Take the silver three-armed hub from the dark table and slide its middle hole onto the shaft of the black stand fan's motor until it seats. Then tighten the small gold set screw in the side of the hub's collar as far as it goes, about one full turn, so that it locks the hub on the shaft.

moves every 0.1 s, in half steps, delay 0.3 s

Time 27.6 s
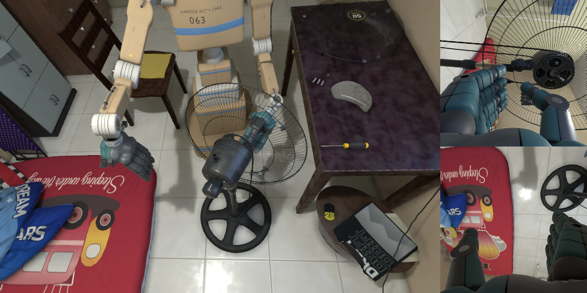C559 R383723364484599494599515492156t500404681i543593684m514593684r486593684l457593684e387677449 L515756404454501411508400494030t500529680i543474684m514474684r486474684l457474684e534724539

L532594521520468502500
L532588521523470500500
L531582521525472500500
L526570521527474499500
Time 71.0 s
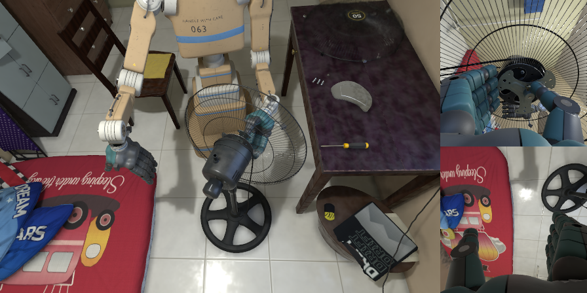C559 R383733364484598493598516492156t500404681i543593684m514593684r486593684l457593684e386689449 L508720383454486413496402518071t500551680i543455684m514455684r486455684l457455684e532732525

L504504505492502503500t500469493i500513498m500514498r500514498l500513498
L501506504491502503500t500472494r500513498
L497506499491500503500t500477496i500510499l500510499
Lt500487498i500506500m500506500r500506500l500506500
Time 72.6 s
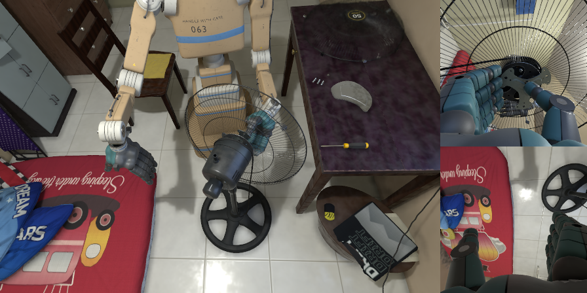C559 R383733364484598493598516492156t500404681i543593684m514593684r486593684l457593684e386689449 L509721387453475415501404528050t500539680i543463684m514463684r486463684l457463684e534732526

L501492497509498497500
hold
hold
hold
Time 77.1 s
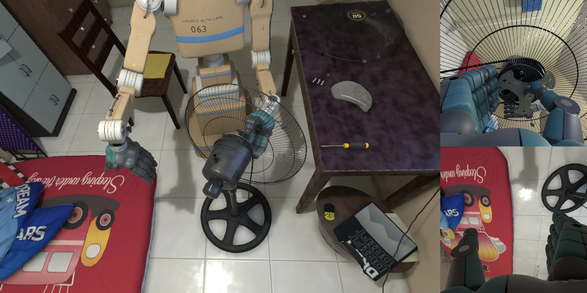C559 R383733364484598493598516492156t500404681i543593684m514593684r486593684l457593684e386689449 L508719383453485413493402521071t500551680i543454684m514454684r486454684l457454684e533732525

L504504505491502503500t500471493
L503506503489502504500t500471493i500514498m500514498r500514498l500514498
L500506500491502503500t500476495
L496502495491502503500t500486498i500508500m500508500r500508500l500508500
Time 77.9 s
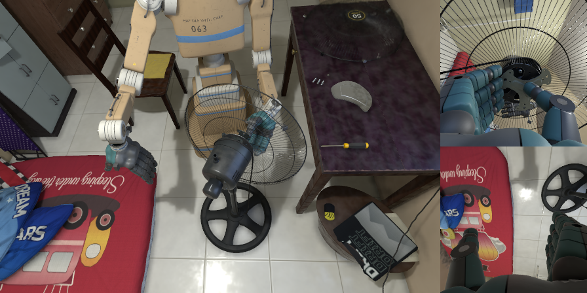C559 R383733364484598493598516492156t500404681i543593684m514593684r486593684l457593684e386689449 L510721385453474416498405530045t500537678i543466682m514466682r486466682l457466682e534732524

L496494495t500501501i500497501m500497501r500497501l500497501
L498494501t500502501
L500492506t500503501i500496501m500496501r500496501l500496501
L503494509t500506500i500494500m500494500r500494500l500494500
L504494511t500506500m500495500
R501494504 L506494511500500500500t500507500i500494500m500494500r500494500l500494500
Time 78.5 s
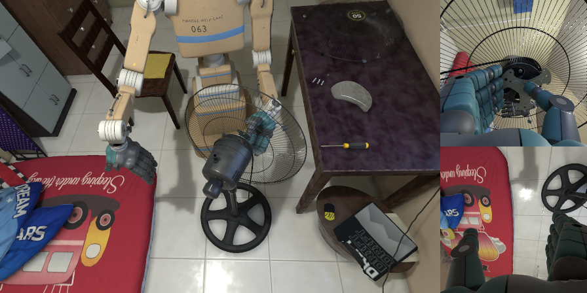C559 R383733364484598493598516492156t500404681i543593684m514593684r486593684l457593684e386689449 L510721385452475416498405530048t500538680i543464683m514464683r486464683l457464683e534732525

L503492508504500499500t500509500i500492500m500492500r500492500l500492500
R501496502 L498492501509500497500t500511500i500491500m500491500r500491500l500491500
L497490497511498496500i500493500m500493500r500493500l500493500
L499490498508498497500
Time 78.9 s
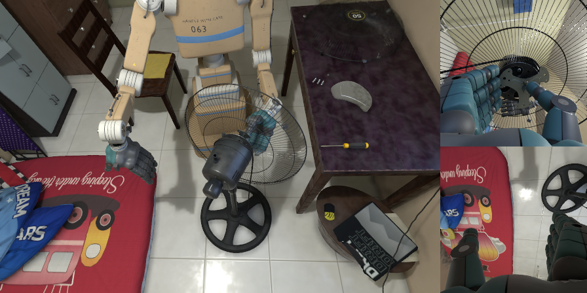C559 R383733364484598493598516492156t500404681i543593684m514593684r486593684l457593684e386689449 L510721387452476416497404529062t500544680i543457683m514457683r486457683l457457683e535732527

L503494501i500498500m500498500r500498500l500498500
hold
hold
L503496508t500497500i500503500m500503500r500503500l500503500
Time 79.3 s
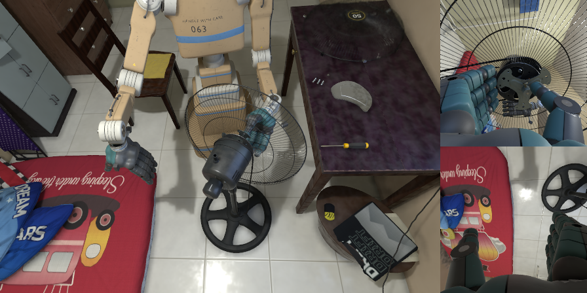C559 R383733364484598493598516492156t500404681i543593684m514593684r486593684l457593684e386689449 L510720386453482414495403523076t500552680i543450683m514450683r486450683l457450683e534733527

R501496504 L507496514t500491500i500509500m500509500r500509500l500509500
L513496525t500488500i500512500m500512500r500512500l500512500
L517498532502500499500t500488500i500512500m500512500r500512500l500512500
L524500534506502498500t500488500i500510500m500510500r500510500l500510500
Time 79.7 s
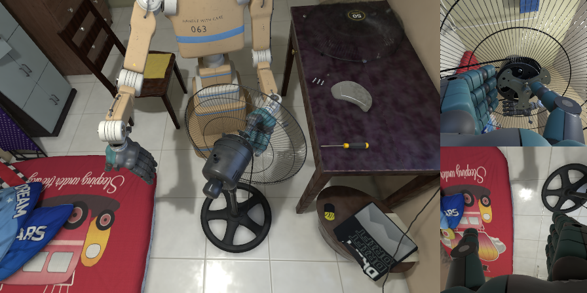C559 R383733364484598493598516492156t500404681i543593684m514593684r486593684l457593684e386689449 L511720387453482414495403523072t500551680i543453683m514453683r486453683l457453683e535733528

L527504531509504495500t500493500i500502500m500502500r500502500l500502500
L531506521514506493500t500499500i500501500m500501500r500501500l500501500
L532508508520506491500t500497500i500503500m500503500r500503500l500503500
L532508493525506487500t500490498i500505499m500505499r500505499l500505499
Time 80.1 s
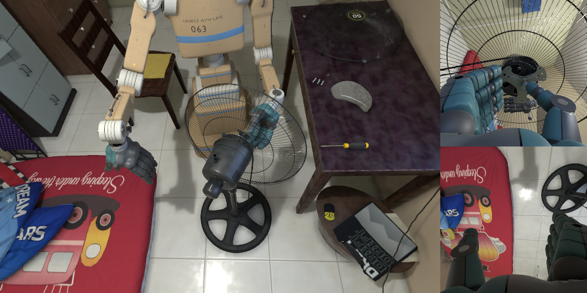C559 R383733364484598493598516492156t500404681i543593684m514593684r486593684l457593684e386689449 L515721394451487414493402519048t500539680i543465683m514465683r486465683l457465683e539733535

L530510483528506484500t500499500i500501500m500501500r500501500l500501500
L530510477533506485500t500495499i500502500m500502500r500502500l500502500
L527506474533504485500t500487497i500506499m500506499r500506499l500506499
L524504473532502483500t500497500i500501500m500501500r500501500l500501500
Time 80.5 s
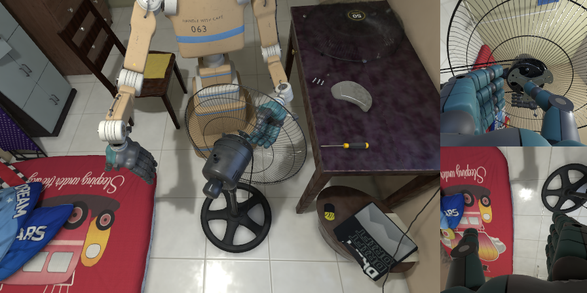C559 R383733364484598493598516492156t500404681i543593684m514593684r486593684l457593684e386689449 L522724393447507416484401501041t500534679i543468683m514468683r486468683l457468683e551731532

L523502473534500482500t500504502i500499501m500499501r500499501l500499501
L526498476535498484500t500507502i500497501m500497501r500497501l500497501
L529494480535496484500
L537490485533496485500
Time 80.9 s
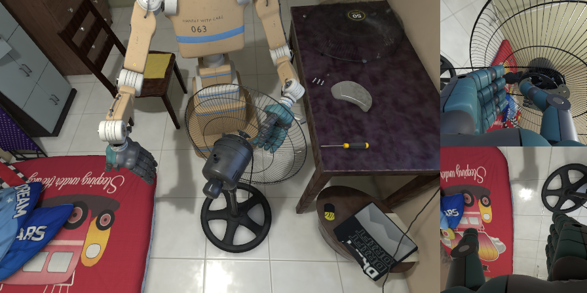C559 R383733364484598493598516492156t500404681i543593684m514593684r486593684l457593684e386689449 L527727387448534422472407478035t500530679i543470683m514470683r486470683l457470683e561726520

L547486490533494485500
L563480498532492487500
L575472502530490488500
L585466509528490488500
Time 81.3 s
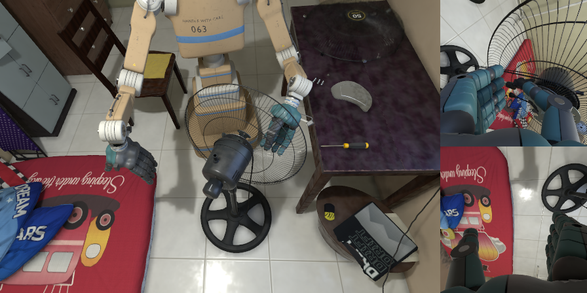C559 R383733364484598493598516492156t500404681i543593684m514593684r486593684l457593684e386689449 L535726383456559432463419454041t500535680i543468684m514468684r486468684l457468684e567718506

L591462511526490491500
L597458511523488492500
L597454511521488493500
L596450508519486494500
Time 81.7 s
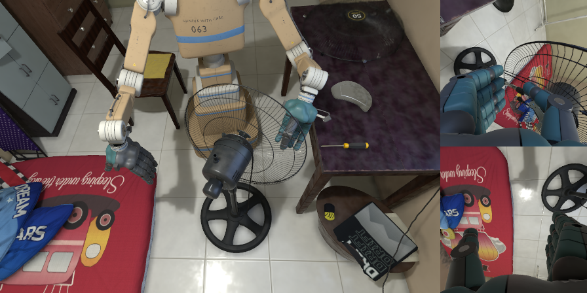C559 R383733364484598493598516492156t500404681i543593684m514593684r486593684l457593684e386689449 L554720384466575444461434435041t500535680i543468684m514468684r486468684l457468684e580706498

L594448502519486494500
L592444496521486493500
L588440493519484494500
L585436490518482492500
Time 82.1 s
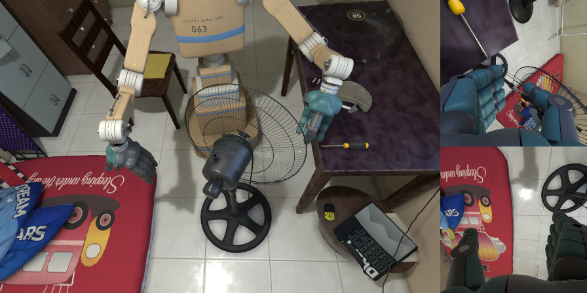C559 R383733364484598493598516492156t500404681i543593684m514593684r486593684l457593684e386689449 L575710386475585453466447423041t500535680i543468684m514468684r486468684l457468684e590691492

L582434487518482492500
L580430486518482492500
L578430488518482492500
L574430494516482490500
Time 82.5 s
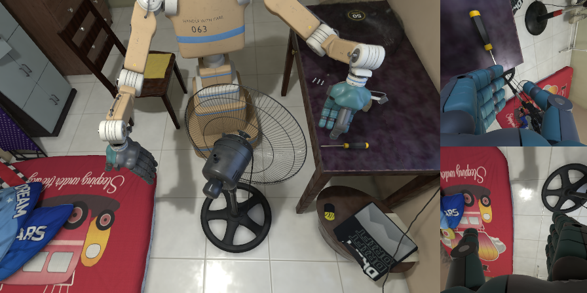C559 R384733364484598493598516492156t500404681i543593684m514593684r486593684l457593684e386689449 L595698383484592463474460412041t500535680i543468684m514468684r486468684l457468684e592675481

L570432499514482491500
L559442505512482492500
L545454508509486490500
L528468507506490492500
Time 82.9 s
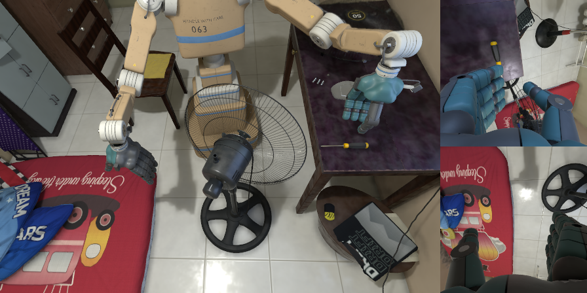C559 R384733364484598493598516493156t500404681i543593684m514593684r486593684l457593684e386689449 L612683381492596474485473405041t500535680i543468684m514468684r486468684l457468684e588653470

L515480507504494494500
L504490507
hold
hold
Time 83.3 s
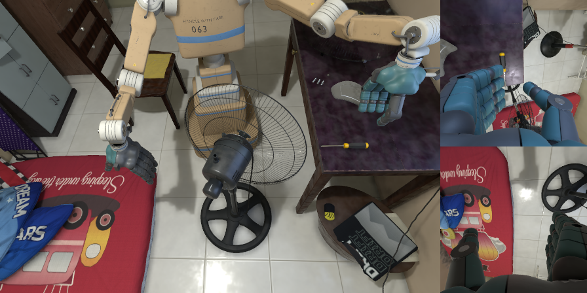C559 R383733364484598493598516492156t500404681i543593684m514593684r486593684l457593684e386689449 L620676382497598479492479403041t500535680i543468684m514468684r486468684l457468684e584640465

hold
hold
R499504503e509500490 L494506508e491502492
R499518503e509514490 L494520508e493518492
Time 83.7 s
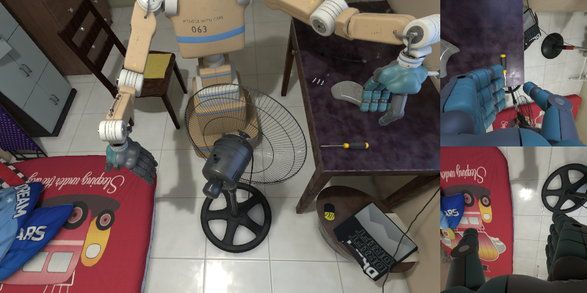C559 R384733364484598493598516492156t500404681i543593684m514593684r486593684l457593684e386689449 L620676382498598480492479402041t500535680i543468684m514468684r486468684l457468684e584639465

R499534504e508530491 L496536506e494532489
R499544503e508538491 L497542503e497542491
R499550503e508542491 L496548506e499550490
R499544503500500500500e507542489 L496544508e499546490
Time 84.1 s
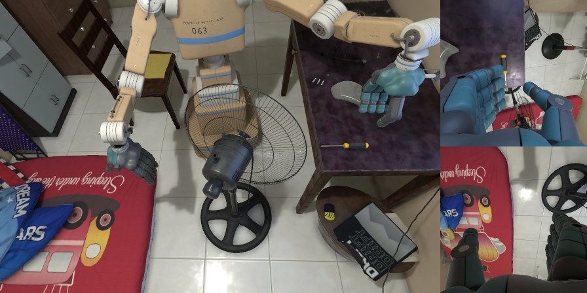C559 R384737364484598493598516493156t500404681i543593684m514593684r486593684l457593684e386693449 L620681382498598480492479402041t500535680i543468684m514468684r486468684l457468684e585645465

R499540504e505540490 L496540506500500500500e496544489
R497536503e505538490 L496536506e495538487
R497536503e505538490 L496536506e496538489
R499532503e504536488 L496532506e496536489
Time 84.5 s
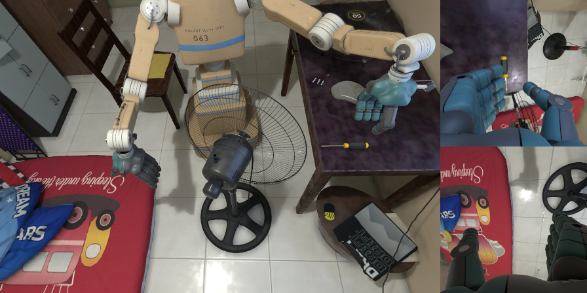C559 R384748364484598494598516493156t500404681i543593684m514593684r486593684l457593684e385704449 L620691382498598480492480402041t500535680i543468684m514468684r486468684l457468684e587658465

R499534503e504536488 L498534505e496538489
R499534503e504536488 L498534505e498538488
R499534503e504538488 L498534505e498538488
R499534503e504538488 L497534503e498540488
